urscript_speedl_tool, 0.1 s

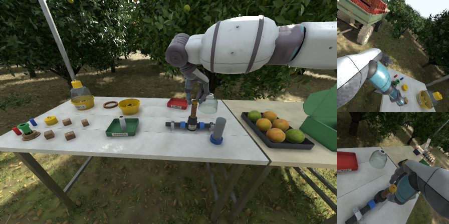R 131 243 530, -2 100 1, 90 1 43, 33, tips 22 31 153, 33 85 155, 9 85 154. L -600 125 264, -14 46 88, 96 -14 22, 119, tips 21 14 152, 30 -130 154, 6 -130 154. Base. Head -1 30. Camera 421, 0 51 86, 100 0 0

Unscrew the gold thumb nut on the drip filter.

speedl(in_tool([0.000, 0.000, 0.000, -0.03, 0.02, 2.17]), a=5) # right
rq_move(184) # right
set_thumb([0.000, 0.000, 0.000]) # right
set_index([0.000, 0.000, 0.000]) # right
set_middle([0.000, 0.000, 0.000]) # right
speedl(in_tool([0.000, 0.000, 0.000, 0.00, 0.00, 0.00]), a=5) # left
rq_move(0) # left
set_thumb([0.000, 0.000, 0.000]) # left
set_index([0.000, 0.000, 0.000]) # left
set_middle([0.000, 0.000, 0.000]) # left
set_base([0.000, 0.000, 0.00])
set_head([0.00, 0.00])
